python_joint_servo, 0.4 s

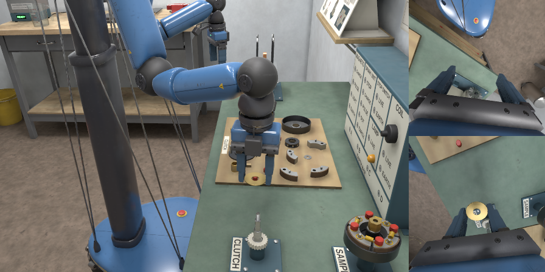R joints 36 13 96 0 -109 61, 428 -466 136, 0 1 -100, 99 -12 0, 46. L joints 21 -25 136 0 -112 5, 259 284 154, 0 0 -100, -44 90 0, 94. Torso joints 776. Base. Camera 438 -1113 593, -15 86 -48, 99 15 -5
right.servo_j([0.628, 0.223, 1.668, 0.005, -1.894, 1.060])
right.gripper.move(0.046)
left.servo_j([0.363, -0.432, 2.380, -0.002, -1.947, 0.094])
left.gripper.move(0.094)
torso.move(0.776)
base.move(0.000, 0.000, 0.000)

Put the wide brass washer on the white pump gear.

right.servo_j([0.755, 0.388, 1.453, 0.000, -1.842, 0.931])
right.gripper.move(0.037)
left.servo_j([0.365, -0.432, 2.380, -0.002, -1.947, 0.092])
